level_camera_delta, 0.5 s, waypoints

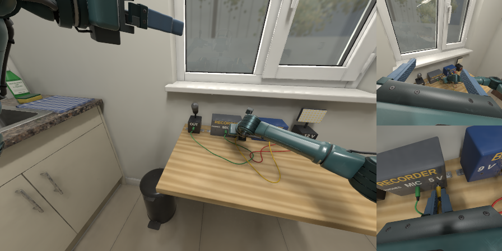R 249 377 558, 15 68 72, 98 0 -20, 11. L -62 -43 326, 69 11 71, 69 18 -70, 110. Base. Camera 425, 0 50 87, 100 0 0

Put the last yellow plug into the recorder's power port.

R503499512501500500489 L500500500 B500500500
